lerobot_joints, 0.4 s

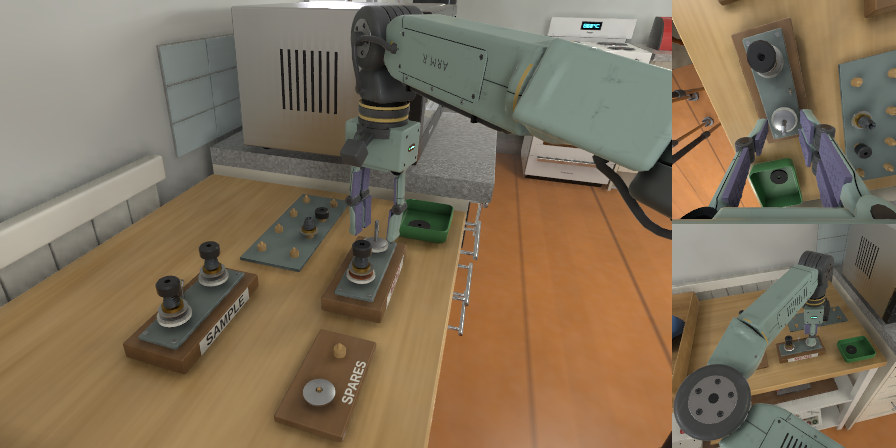R joints -55 110 81 103 68 94 -122, 700 1 75, 0 0 -100, 95 -31 0, 40. Torso joints 598. Camera 620 544 369, 22 -85 -48, -97 -26 1
{"j1.pos": -55.2, "j2.pos": 109.8, "j3.pos": 80.8, "j4.pos": 103.4, "j5.pos": 68.5, "j6.pos": 93.7, "j7.pos": -122.2, "grip.pos": 34, "t1.pos": 598.1}

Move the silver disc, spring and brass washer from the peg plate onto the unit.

{"j1.pos": -50.4, "j2.pos": 112.9, "j3.pos": 79.8, "j4.pos": 94.3, "j5.pos": 66.0, "j6.pos": 97.7, "j7.pos": -119.4, "grip.pos": 33, "t1.pos": 598.0}
